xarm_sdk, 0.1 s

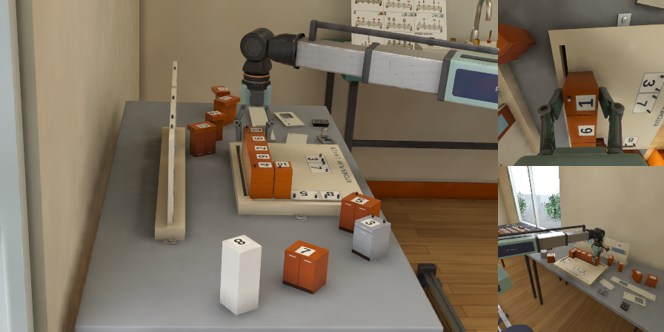R 732 -322 56, 0 -1 -100, -100 0 0, 59. Camera 896 1551 717, -8 -93 -37, -100 6 5
arm.set_servo_cartesian([731.9, -322.1, 55.5, 180.0, -0.3, -89.8])
arm.set_gripper_position(525)

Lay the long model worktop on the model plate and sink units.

arm.set_servo_cartesian([731.2, -325.6, 90.1, 180.0, -0.3, -89.8])
